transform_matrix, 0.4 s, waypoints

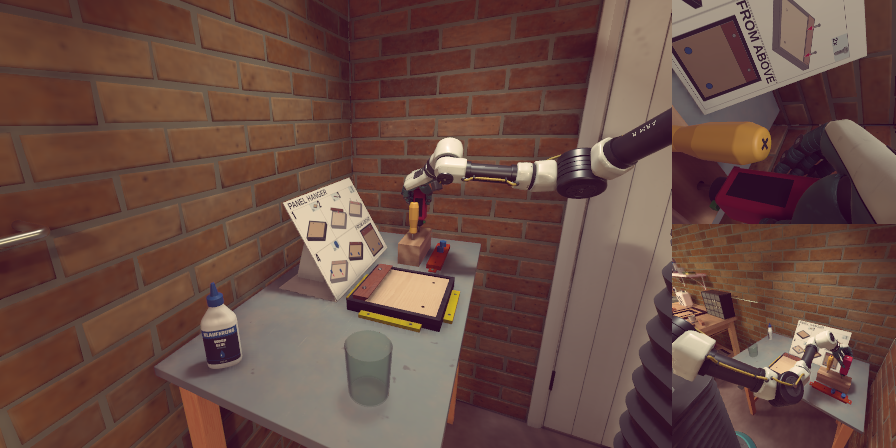R 432 -709 184, -22 -55 -81, 94 -33 -2, 37, tips 15 18 125, 21 70 126, 4 70 125, -12 70 122, -27 70 109. Base. Camera 578 384 448, 12 -95 -30, -99 -12 -4
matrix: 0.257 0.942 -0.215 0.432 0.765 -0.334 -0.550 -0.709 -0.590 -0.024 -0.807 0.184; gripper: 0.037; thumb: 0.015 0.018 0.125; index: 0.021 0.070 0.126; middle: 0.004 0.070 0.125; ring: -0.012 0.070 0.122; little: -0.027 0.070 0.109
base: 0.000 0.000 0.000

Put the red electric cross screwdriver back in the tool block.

matrix: 0.257 0.942 -0.215 0.432 0.765 -0.334 -0.551 -0.709 -0.591 -0.023 -0.807 0.185; gripper: 0.045; thumb: 0.015 0.013 0.125; index: 0.021 0.075 0.126; middle: 0.004 0.075 0.125; ring: -0.012 0.075 0.122; little: -0.027 0.075 0.109
